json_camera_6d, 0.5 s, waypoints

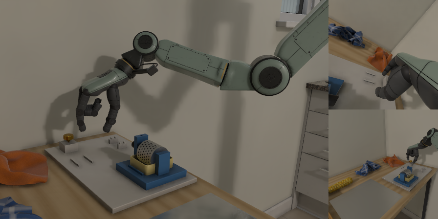R -188 44 880, -15 97 17, -90 -7 -43, 27, tips 19 24 149, 19 88 150, 8 52 90, -13 48 79. Camera 378, 5 -96 -26
{"arm": {"position": [-0.188, 0.044, 0.880], "rotation": [0.406, 0.213, -0.889, -0.902, -0.067, -0.428], "gripper": 0.027, "thumb": [0.019, 0.024, 0.149], "index": [0.019, 0.088, 0.150], "middle": [0.008, 0.052, 0.090], "ring": [-0.013, 0.048, 0.079]}}

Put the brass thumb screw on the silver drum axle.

{"arm": {"position": [-0.272, 0.036, 0.909], "rotation": [0.164, 0.263, -0.951, -0.982, -0.047, -0.182], "gripper": 0.029, "thumb": [0.019, 0.022, 0.148], "index": [0.019, 0.090, 0.150], "middle": [0.008, 0.052, 0.090], "ring": [-0.013, 0.048, 0.079]}}
